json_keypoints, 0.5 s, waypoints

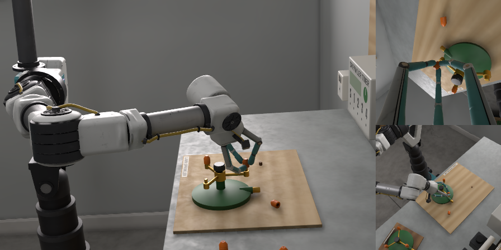R 575 -215 106, 30 49 -82, -95 11 -29, 12, tips 0 -14 199, 8 4 199, -12 7 200. Base. Camera 451 -1544 718, -1 94 -35, 100 -2 -8
{"arm": {"points": [538.8, -273.8, 203.7, 590.4, -216.4, 110.4, 559.8, -213.0, 101.2], "thumb": [0.0, -14.1, 198.6], "index": [8.2, 4.1, 198.6], "middle": [-12.2, 7.4, 199.6]}, "base": [0.0, 0.0, 0.000]}

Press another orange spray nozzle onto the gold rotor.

{"arm": {"points": [538.6, -272.9, 198.1, 584.2, -215.5, 102.5, 565.1, -213.4, 96.8], "thumb": [-1.0, -0.2, 194.1], "index": [1.0, 0.8, 196.0], "middle": [4.9, -9.2, 191.0]}, "base": [-0.3, -0.4, 0.000]}
